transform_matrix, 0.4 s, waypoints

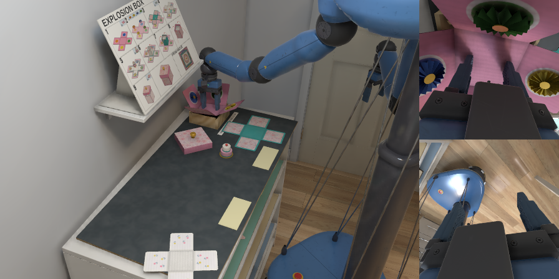R 288 -370 966, 0 0 -100, 0 -100 0, 94. L 626 279 942, -15 4 -99, -83 -55 11, 55. Base. Camera -699 1139 1881, 69 -44 -58, -54 -84 1
right matrix: 1.000 0.000 0.002 0.288 0.000 -1.000 0.001 -0.370 0.002 -0.001 -1.000 0.966; gripper: 0.094
left matrix: 0.536 -0.830 -0.155 0.626 -0.836 -0.547 0.035 0.279 -0.114 0.111 -0.987 0.942; gripper: 0.055
base: 0.000 0.000 0.000

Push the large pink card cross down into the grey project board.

right matrix: 1.000 0.000 0.000 0.289 0.000 -1.000 0.000 -0.369 0.000 0.000 -1.000 0.966
left matrix: 0.547 -0.828 -0.123 0.629 -0.837 -0.541 -0.080 0.272 0.000 0.146 -0.989 0.929
base: 0.000 0.000 0.001
